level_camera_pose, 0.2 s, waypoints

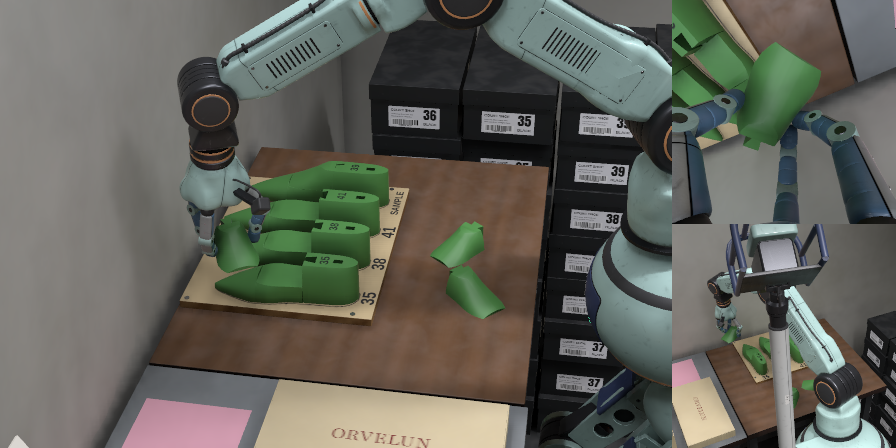R -204 901 1312, -5 99 12, -95 -1 -31, 36, tips 0 -49 147, 8 13 148, -9 12 148. Base. Camera 1858, -2 56 83, 100 4 0
R449725578495599512405499469036t500500500i500500500m500500500 B500500500

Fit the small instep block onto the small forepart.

R453723581499599514400499500022t500534491i494478492m505480493
